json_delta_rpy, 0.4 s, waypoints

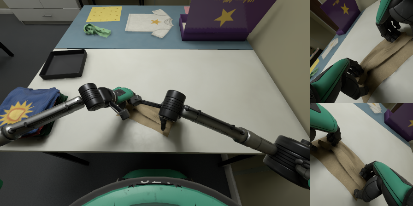R 343 -39 806, -24 7 -97, 94 -24 -25, 43, tips 15 18 125, 21 75 126, 4 76 125, -13 76 122, -27 78 109. L 421 117 796, 3 4 -100, -83 56 0, 41, tips 15 -19 124, 21 -75 125, 4 -75 125, -13 -76 122, -27 -78 109. Base. Head 0 51. Camera 120 0 1298, 54 0 -84, 0 -100 0

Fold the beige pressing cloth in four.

{"right": {"position": {"x": -9.2, "y": 4.5, "z": 1.5}, "rotation": {"roll": 0.4, "pitch": 1.3, "yaw": 0.0}, "thumb": {"thumb_x": 0.3, "thumb_y": -0.4, "thumb_z": -0.1}, "index": {"index_x": 0.0, "index_y": 0.6, "index_z": -0.3}, "middle": {"middle_x": 0.0, "middle_y": -0.2, "middle_z": 0.4}, "ring": {"ring_x": 0.0, "ring_y": -0.8, "ring_z": 0.0}, "little": {"little_x": 0.1, "little_y": 0.2, "little_z": 0.0}}, "left": {"position": {"x": 0.1, "y": 0.2, "z": -2.3}, "rotation": {"roll": 0.3, "pitch": 0.6, "yaw": 0.0}, "grip": 0.44, "thumb": {"thumb_x": -0.1, "thumb_y": 0.6, "thumb_z": -0.2}, "index": {"index_x": 0.2, "index_y": -2.7, "index_z": 0.4}, "middle": {"middle_x": 0.4, "middle_y": -0.6, "middle_z": -0.1}, "ring": {"ring_x": 0.0, "ring_y": -0.4, "ring_z": -0.4}, "little": {"little_x": 0.2, "little_y": 0.7, "little_z": 0.2}}, "base": {"forward": 0.0, "left": 0.1, "turn_left": 0.0}, "head": {"pan": 0.0, "tilt": -0.1}}
